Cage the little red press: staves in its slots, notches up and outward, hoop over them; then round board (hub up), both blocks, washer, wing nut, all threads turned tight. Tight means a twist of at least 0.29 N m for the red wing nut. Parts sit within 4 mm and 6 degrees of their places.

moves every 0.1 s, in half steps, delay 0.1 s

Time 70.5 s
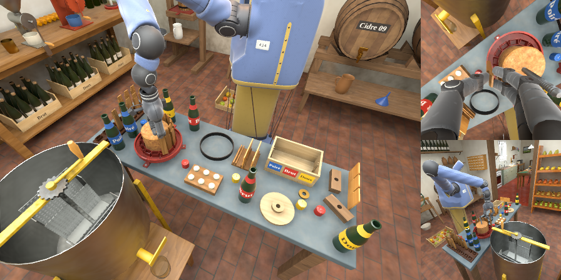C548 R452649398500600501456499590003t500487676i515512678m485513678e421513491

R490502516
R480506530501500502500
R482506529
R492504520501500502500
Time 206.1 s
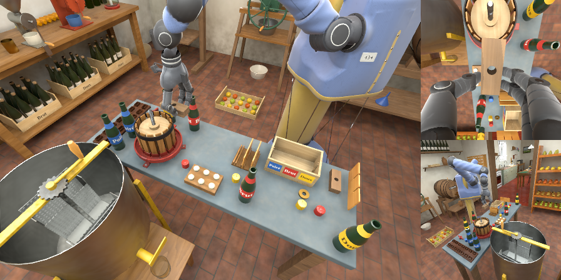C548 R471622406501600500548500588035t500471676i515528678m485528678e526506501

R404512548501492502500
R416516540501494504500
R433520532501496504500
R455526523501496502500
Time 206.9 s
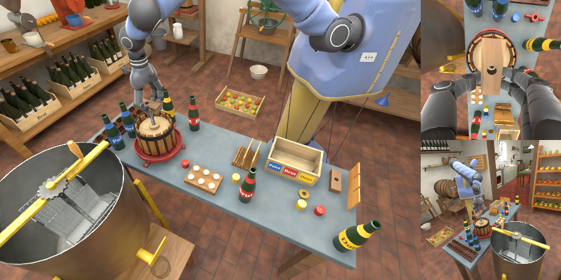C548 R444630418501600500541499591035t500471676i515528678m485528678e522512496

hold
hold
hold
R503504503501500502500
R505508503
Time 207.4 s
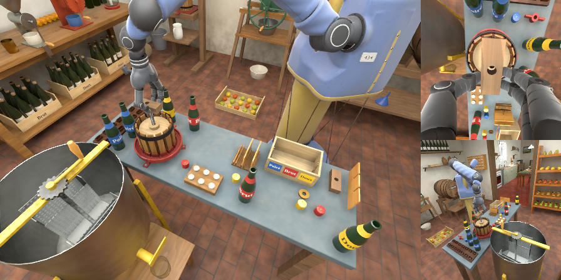C548 R444630418500600500541500591035t500471676i515528678m485528678e522512496

R507510502
R504512501
R503520501
R501528502
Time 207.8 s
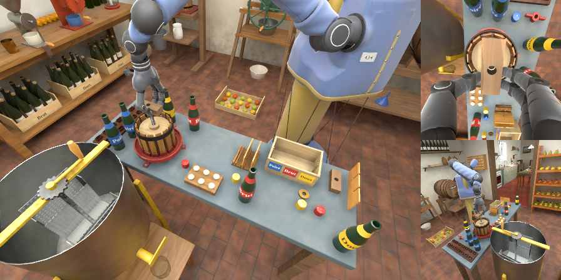C548 R445633418500600501541500591035t500471676i515528678m485528678e521513496

R501536502
R503540501
R503544501
R503546501
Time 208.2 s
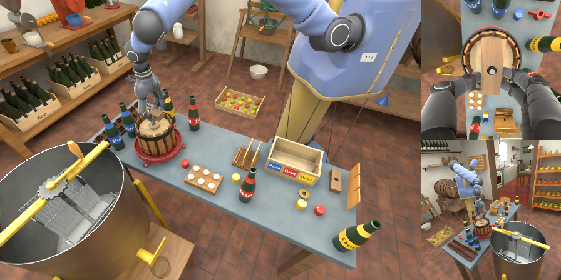C548 R444641418500600501541499591035t500471676i515528678m485528678e519517496

R503542503
R503534503
R503522501
R503512501
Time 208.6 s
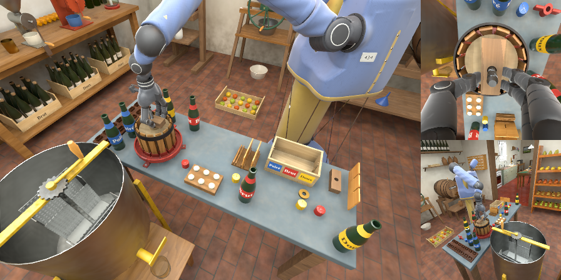C548 R445652418500600501541499591035t500471676i515528678m485528678e516522496

hold
hold
hold
Rt500510497i500491497m500491497
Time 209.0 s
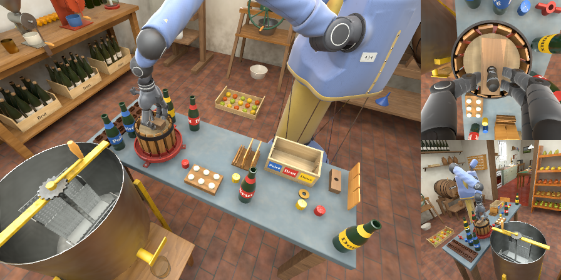C548 R445653418500600501541499591035t500471676i515528678m485528678e516523496

Rt500503499i500497499m500497499
Rt500499500i500501500m500501500
Rt500498500i500502500m500502500
Rt500497500i500503500m500503500
Rt500496500i500504500m500504500
Rt500490500i500509500m500509500
Rt500492500
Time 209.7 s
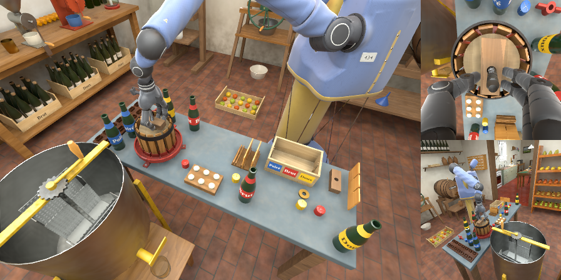C548 R445653418500600501541500591047t500465676i515534678m485534678e516523496

hold
hold
R503494501
R503480501
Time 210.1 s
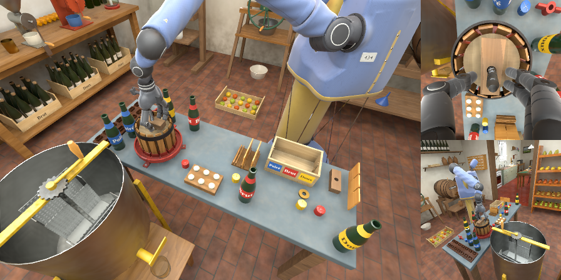C548 R445653418500600501541500591057t500459676i515539678m485539678e516523496

R501466502e498502492
R501458502
R503462501
R503476501
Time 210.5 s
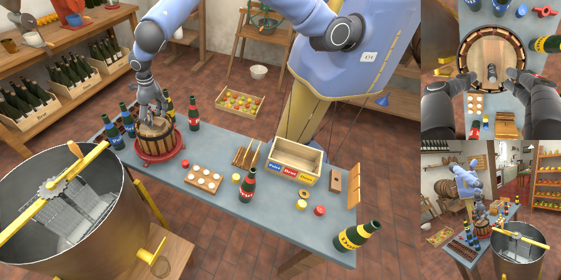C548 R444646418500600500541500591058t500459676i515539678m485539678e517521497

R503490501
hold
hold
R503472501t500495500i500504500m500504500
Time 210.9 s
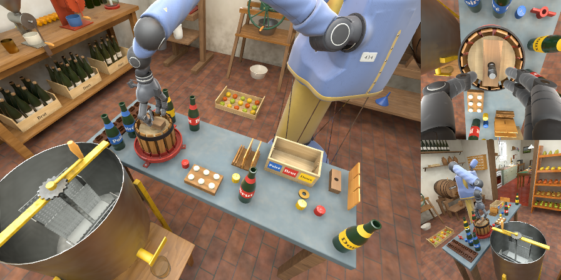C548 R445645418500600501541500591058t500459676i515539678m485539678e518519497

R505446503t500487500i500513500m500513500
R513424500t500479500i500521500m500521500
R528422495t500475500i500526500m500526500
R567442487t500478500i500525500m500525500
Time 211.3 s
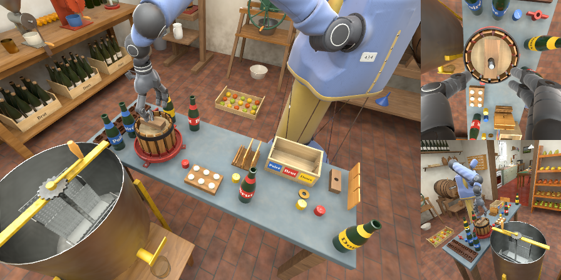C548 R446633418499600501541500591088t500444677i515554678m485554678e521514497

R606470476t500483500
R626488472t500490500
R627498472e500502521
R631506468e495510516
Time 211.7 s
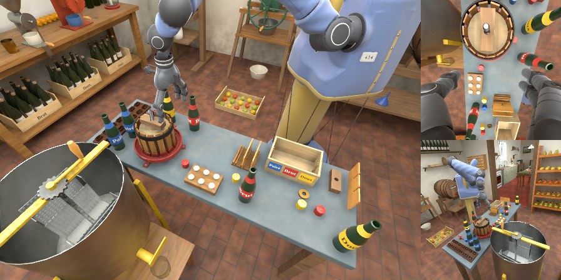C548 R469627412499600500541500591129t500423677i515575678m485574678e526507504

R629510469t500500499
R629514471
R629516471
R629516471
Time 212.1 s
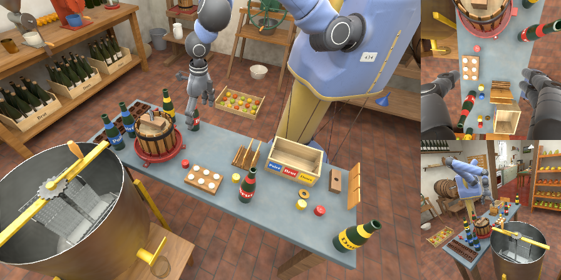C548 R497630406499600501541500591129t500423676i515575678m485575678e526507508

R631518468499498498500t500500501
R629520469
R627520472
R627522472
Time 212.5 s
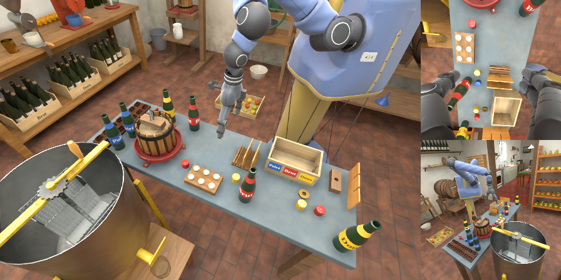C548 R524634399498600500541500591129t500423677i515575678m485575678e524510504

R629522471
R627524470499498496500
R625524470
R615524473
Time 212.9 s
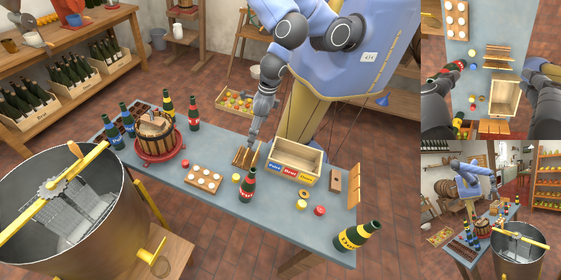C548 R552640393499600500540500592129t500423677i515575678m485575678e520515492

R606522476
R594520478
R584518481e489540432
R577516484e492536435
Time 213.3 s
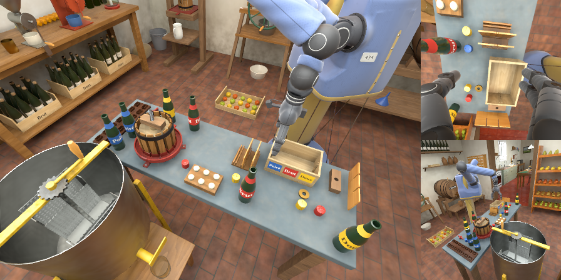C548 R574645388499600500540500592129t500423677i515575678m485575678e518521475

R571516486e503518438
R571516486e511512436
R571514486e511516436
R568514484499498498500e518504438
